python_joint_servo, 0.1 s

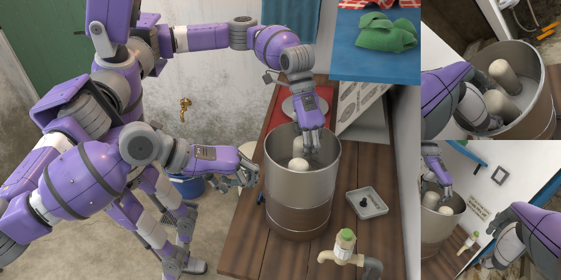R joints 126 94 -90 134 -102 56 -149, 414 -282 390, 30 9 -95, 91 26 31, 42, tips 15 18 124, 23 75 126, 6 75 125, -10 40 66. L joints 101 26 -80 83 90 -61 -9, 539 -18 277, 0 0 -100, -44 90 0, 48, tips 15 -16 124, 24 -80 126, 5 -79 125, -10 -40 63. Torso joints 504. Base. Camera 538 -721 921, -26 70 -66, 96 25 -12
right.servo_j([2.193, 1.636, -1.568, 2.340, -1.782, 0.976, -2.604])
right.gripper.move(0.042)
right.move_thumb(0.015, 0.018, 0.124)
right.move_index(0.023, 0.075, 0.126)
right.move_middle(0.006, 0.075, 0.125)
right.move_ring(-0.010, 0.040, 0.066)
left.servo_j([1.760, 0.458, -1.401, 1.457, 1.574, -1.058, -0.150])
left.gripper.move(0.048)
left.move_thumb(0.015, -0.016, 0.124)
left.move_index(0.024, -0.080, 0.126)
left.move_middle(0.005, -0.079, 0.125)
left.move_ring(-0.010, -0.040, 0.063)
torso.move(0.504)
base.move(0.000, 0.000, 0.000)

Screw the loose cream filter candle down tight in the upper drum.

left.servo_j([1.788, 0.479, -1.453, 1.563, 1.387, -1.038, 0.216])
left.gripper.move(0.050)
left.move_index(0.024, -0.082, 0.126)
left.move_middle(0.005, -0.080, 0.125)
